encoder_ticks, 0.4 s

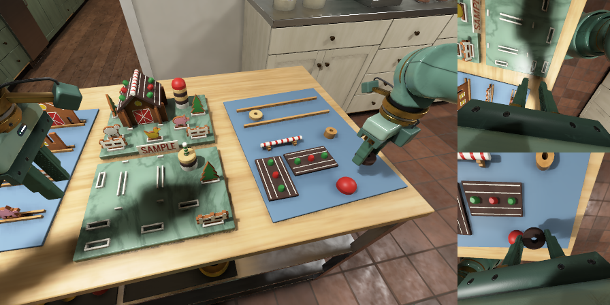R joints 91 79 -82 115 122 -108 53, 425 -398 77, 1 0 -100, 30 -95 0, 42. L joints 103 52 -74 125 148 -130 32, 402 210 180, 0 1 -100, -100 0 0, 23. Torso joints 263. Base. Head -12 49. Camera 174 -16 455, 65 -13 -75, -20 -98 0
3078,2951,1120,3361,3434,819,2649,42,3219,2641,1202,3474,3736,566,2413,23,263,0,0,2048,1916,2603

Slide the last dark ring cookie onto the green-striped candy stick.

3201,2768,1079,3372,3536,733,2895,40,3221,2642,1202,3474,3738,565,2413,23,262,0,0,2048,1917,2603
